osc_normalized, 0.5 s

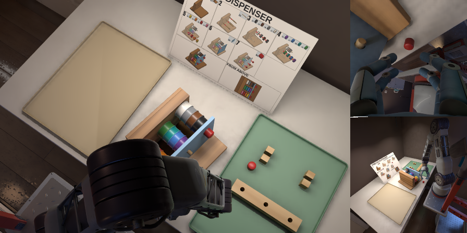R 516 -100 73, -25 54 -80, -77 -61 -17, 45, tips 18 -30 147, 18 30 147, -18 30 147, -18 -30 147. Base. Camera 414 -245 1124, 30 22 -93, 57 -82 -1

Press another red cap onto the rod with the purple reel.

[-0.013, 0.114, -0.015, -0.050, 0.236, -0.178, 0.29, 0.000, 0.000, 0.000, 0.000, 0.000, 0.000, 0.000, 0.000, 0.000, 0.000, 0.000, 0.000, 0.000, 0.000, 0.000]
